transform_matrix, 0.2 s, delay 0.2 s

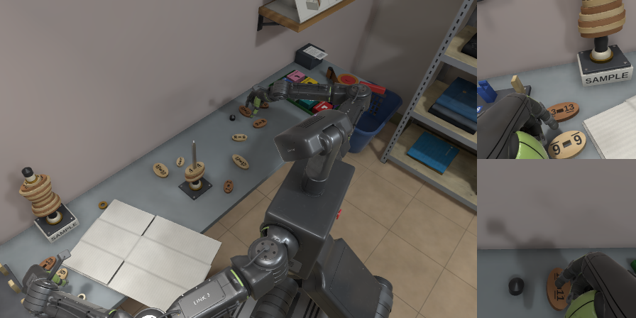R 441 -505 63, 26 26 -93, 70 -72 0, 36, tips 15 12 124, 15 82 125, 6 43 74, -10 40 66, -22 39 60. L 599 469 47, 4 -37 -93, -100 -6 -1, 33, tips 15 -13 124, 15 -80 126, 7 -43 74, -10 -40 66, -21 -39 59. Base. Camera -46 650 1123, 27 -61 -74, -88 -47 6
right matrix: 0.669 0.696 0.262 0.441 0.646 -0.718 0.259 -0.505 0.368 -0.004 -0.930 0.063; gripper: 0.036; thumb: 0.015 0.012 0.124; index: 0.015 0.082 0.125; middle: 0.006 0.043 0.074; ring: -0.010 0.040 0.066; little: -0.022 0.039 0.060
left matrix: 0.051 -0.998 0.035 0.599 -0.926 -0.060 -0.373 0.469 0.374 -0.014 -0.927 0.047; gripper: 0.033; thumb: 0.015 -0.013 0.124; index: 0.015 -0.080 0.126; middle: 0.007 -0.043 0.074; ring: -0.010 -0.040 0.066; little: -0.021 -0.039 0.059
base: 0.000 0.000 0.000

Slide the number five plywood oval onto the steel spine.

right matrix: 0.889 0.298 0.347 0.432 0.278 -0.954 0.109 -0.600 0.364 0.000 -0.931 0.049; thumb: 0.015 0.011 0.124; index: 0.015 0.083 0.125; little: -0.021 0.039 0.060
left matrix: 0.051 -0.998 0.035 0.600 -0.926 -0.060 -0.373 0.469 0.374 -0.014 -0.927 0.047; middle: 0.007 -0.043 0.075; little: -0.021 -0.039 0.060
